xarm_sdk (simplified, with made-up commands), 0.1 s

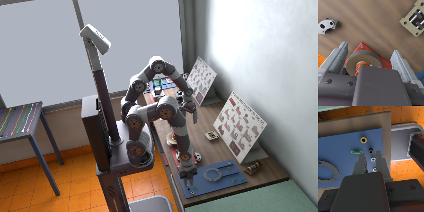R 282 -284 65, 0 0 -100, -100 -6 0, 22. L 445 187 141, 1 0 -100, 50 -87 1, 94. Base. Camera 43 -1240 1188, 12 84 -53, 97 -21 -11
right.set_servo_cartesian([281.7, -284.4, 64.9, 179.9, -0.1, -86.8])
right.set_gripper_position(202)
left.set_servo_cartesian([444.7, 187.3, 140.5, 179.7, -0.4, 29.7])
left.set_gripper_position(850)
base.move(0.0, 0.0, 0.0)

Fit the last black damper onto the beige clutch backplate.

right.set_servo_cartesian([280.7, -284.8, 65.2, 179.8, 0.0, -94.8])
left.set_servo_cartesian([444.8, 187.1, 140.5, 179.7, -0.4, 29.7])
base.move(0.0, -0.2, 0.0)
